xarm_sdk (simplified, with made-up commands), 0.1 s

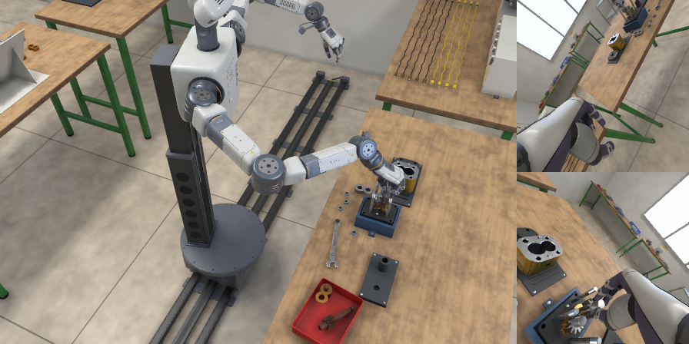R 721 -269 180, 7 -9 -99, 100 5 6, 9, tips 15 34 124, 24 57 126, 6 57 125, -10 43 56, -22 42 51. L 479 465 217, 14 15 -98, -78 62 -2, 19, tips 15 -23 124, 15 -71 125, 7 -44 74, -10 -41 66, -21 -40 59. Base. Camera 497 -1351 1372, -14 67 -73, 98 18 -3
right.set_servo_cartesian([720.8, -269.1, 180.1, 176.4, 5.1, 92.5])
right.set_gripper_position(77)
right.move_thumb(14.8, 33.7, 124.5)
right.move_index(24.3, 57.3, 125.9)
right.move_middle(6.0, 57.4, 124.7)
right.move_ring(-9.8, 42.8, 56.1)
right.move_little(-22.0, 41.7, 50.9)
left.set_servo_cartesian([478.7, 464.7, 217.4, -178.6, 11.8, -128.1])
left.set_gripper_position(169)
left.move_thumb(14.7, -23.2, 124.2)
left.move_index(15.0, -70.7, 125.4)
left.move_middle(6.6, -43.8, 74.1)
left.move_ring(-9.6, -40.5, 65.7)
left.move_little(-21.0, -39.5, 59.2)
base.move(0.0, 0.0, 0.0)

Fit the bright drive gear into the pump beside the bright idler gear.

right.set_servo_cartesian([720.8, -269.2, 175.0, 176.4, 5.1, 92.5])
right.set_gripper_position(0)
right.move_thumb(17.8, 52.6, 117.6)
right.move_index(21.0, 42.5, 119.9)
right.move_middle(5.8, 52.2, 122.5)
right.move_ring(-9.9, 43.0, 55.9)
right.move_little(-21.4, 41.0, 51.0)
left.set_servo_cartesian([478.2, 464.9, 217.6, -178.6, 11.8, -128.1])
left.move_thumb(14.9, -23.7, 124.2)
left.move_index(15.0, -70.5, 125.4)
left.move_middle(6.6, -43.9, 74.4)
left.move_little(-21.7, -39.5, 59.1)
